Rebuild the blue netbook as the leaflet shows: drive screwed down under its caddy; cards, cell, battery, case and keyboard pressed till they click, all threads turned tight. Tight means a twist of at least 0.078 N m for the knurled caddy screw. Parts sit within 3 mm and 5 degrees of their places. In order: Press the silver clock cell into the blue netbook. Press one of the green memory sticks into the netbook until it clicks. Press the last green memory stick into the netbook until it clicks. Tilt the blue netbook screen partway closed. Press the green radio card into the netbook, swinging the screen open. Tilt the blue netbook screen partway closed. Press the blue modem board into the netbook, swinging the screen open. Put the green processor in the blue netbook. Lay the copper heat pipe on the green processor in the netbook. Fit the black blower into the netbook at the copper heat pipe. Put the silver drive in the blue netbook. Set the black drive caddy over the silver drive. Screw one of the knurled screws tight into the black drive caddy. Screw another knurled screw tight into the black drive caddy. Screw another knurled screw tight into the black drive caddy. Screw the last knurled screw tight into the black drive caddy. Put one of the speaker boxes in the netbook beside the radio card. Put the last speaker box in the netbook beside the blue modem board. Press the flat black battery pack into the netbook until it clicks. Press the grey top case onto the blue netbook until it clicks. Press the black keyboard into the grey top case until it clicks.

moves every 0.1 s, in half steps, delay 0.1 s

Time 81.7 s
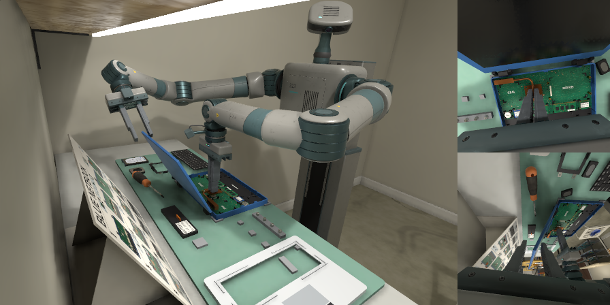C520 R434566455550570448582482555038e448542558 L493607445500600500444500583004e554537386

R457510577510510492500 L503516501
R455524571522524486524
R458548562545546484500
R462564554566564487500
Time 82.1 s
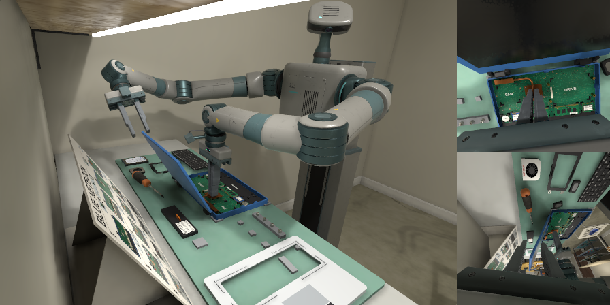C520 R427568469549570449584477549047e447542566 L493610445500600500444500583004e554539386

R465574551582580498500
R467578550588588509500
R467580550586594522500
R465582551578598529500
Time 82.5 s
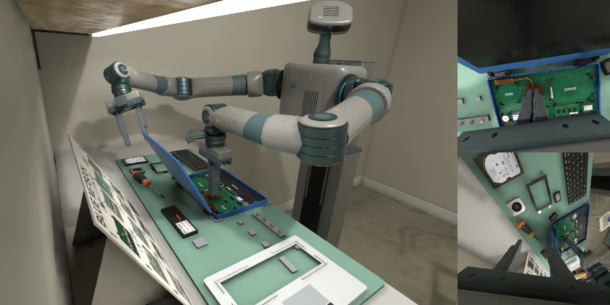C520 R421580478533588466593463496062e447537569 L493610445500600500444500583004e554539386

R466588548564600530500
R467592546546596528500
R477584536528576520500
R485568524515550512500
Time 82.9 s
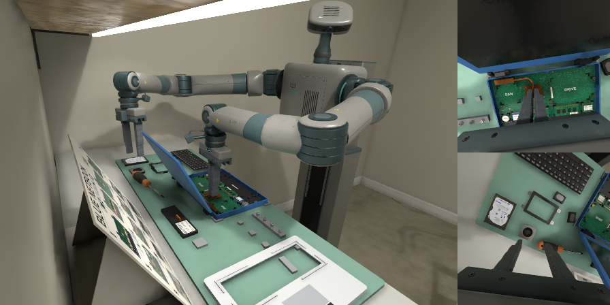C520 R414596486505600494575492434062e446535567 L493610445500600500444500583004e554539386

R493538511506526504500
R499518504
hold
hold
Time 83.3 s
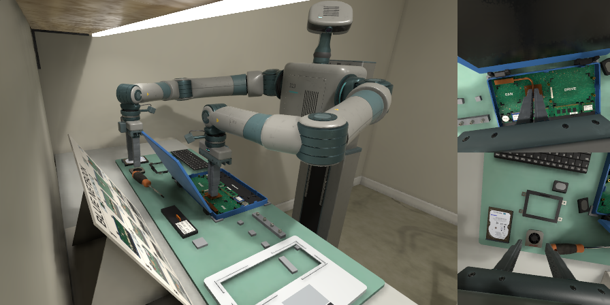C520 R412605489500600500558500418062e447539567 L493610445500600500444500583004e554539386

hold
L502482499
L503460497
L509442490
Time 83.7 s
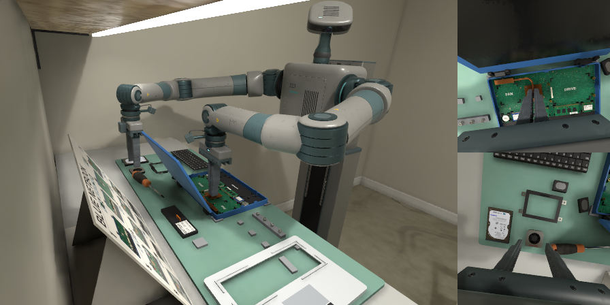C520 R412605489500600500558500418062e447539567 L493609445500600500444500583004e554539386

L522444477
L546462450e553476458
L565484422e583486441
L569506418
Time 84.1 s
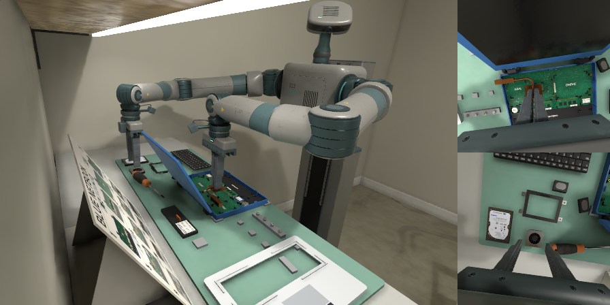C520 R412605490500600500558500419062e447539567 L497601440500600500444500583004e557534383

L555520434
L533518463
hold
hold
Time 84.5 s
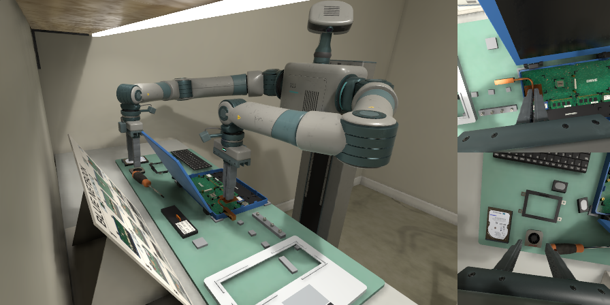C520 R412605489500600500558500419062e447539567 L506604429500600500444500583004e570534375

hold
hold
R523486498500500500460 L504480499
R546476498500502500460 L511466490
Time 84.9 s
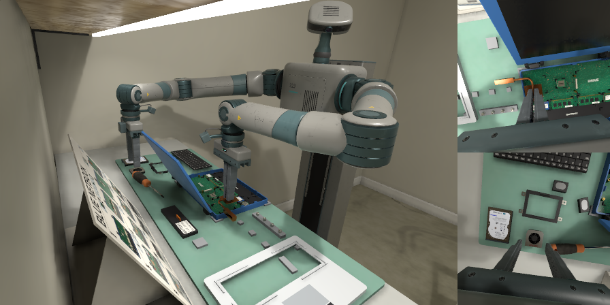C520 R412605489500600500558500419062e447539567 L506604429500600500444500583004e571534374

R583472494498504501460 L533468461
R614476491500506500472 L557484427
R636484483500506500500 L580498395
R644490474502506499500 L588508384
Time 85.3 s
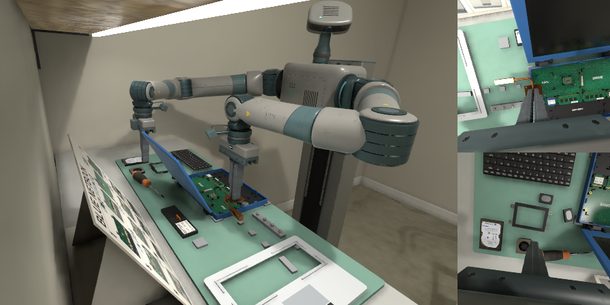C520 R426601488499600500556500417000e447538571 L512600421500600500444500583004e577532371

R644496464 L578516398e613502466
R641500454 L558520424e582504479
R634500442 L534516458e543504491
R628502431499498498500 Le518502496
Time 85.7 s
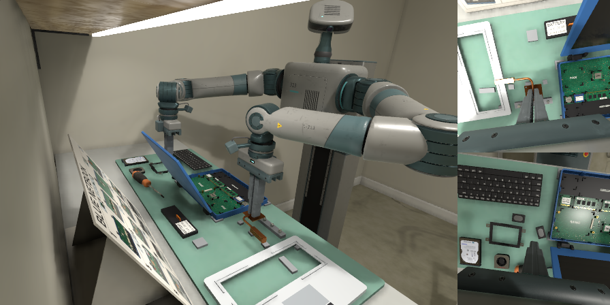C520 R451600482499600500554501416000e447539568 L524602405500600500444500583004e598532364

R621500421
R616500414499496498500
R611498407e523506379 L501496502
R608502402e530504375
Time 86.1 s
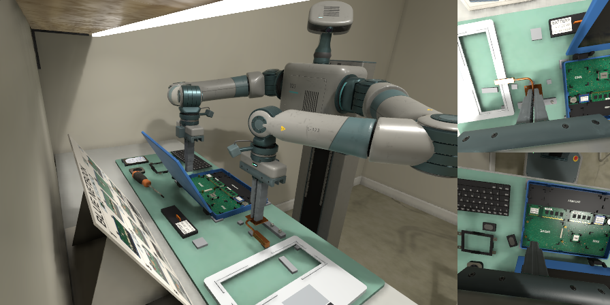C520 R471601468499600500555501417000e449542551 L525603403500600500444500583004e600532364

R603510402
R594522407
R574532427
R549540453
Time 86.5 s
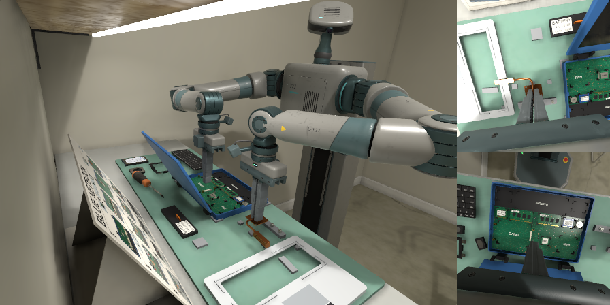C520 R489603451499600501556501417000e454543530 L526603403500600500444500583004e600532364

R526536478
R510528492
R502522499
R501518502
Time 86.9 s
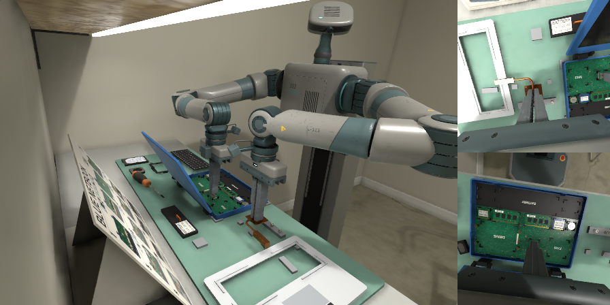C520 R493609446500600500556500417000e458547523 L525603403500600500444500583004e600532364

R501512502
hold
hold
R502504499
R501504497
